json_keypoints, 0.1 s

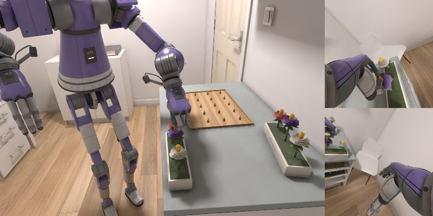R 379 -302 273, 0 0 -100, 100 0 0, 96, tips 15 -12 123, 21 106 124, 4 106 125, -13 107 122. L 549 76 149, 1 0 -100, -95 32 -1, 2, tips 18 -34 106, 19 -58 108, 7 -45 63, -10 -43 56. Base. Camera 994 -301 542, -72 52 -47, 61 79 -6
{"right": {"points": [378.9, -302.1, 392.7, 320.9, -302.1, 272.7, 436.9, -302.1, 272.7], "thumb": [14.9, -12.0, 123.1], "index": [21.1, 105.6, 124.2], "middle": [3.9, 106.3, 125.3], "ring": [-12.5, 106.7, 121.6]}, "left": {"points": [548.1, 75.9, 268.9, 538.4, 80.0, 148.8, 559.6, 72.8, 148.9], "thumb": [17.9, -34.0, 105.6], "index": [19.1, -57.9, 107.9], "middle": [6.5, -45.0, 62.5], "ring": [-9.8, -42.6, 56.2]}, "base": [0.0, 0.0, 0.000]}

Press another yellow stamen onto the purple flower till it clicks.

{"right": {"points": [379.2, -302.0, 392.9, 321.2, -302.0, 272.9, 437.2, -302.0, 272.9]}, "left": {"points": [548.1, 75.9, 265.9, 539.5, 79.6, 145.8, 558.4, 73.2, 145.9], "thumb": [18.8, -41.6, 101.6], "index": [20.5, -47.9, 102.5], "ring": [-9.8, -42.6, 56.1]}}
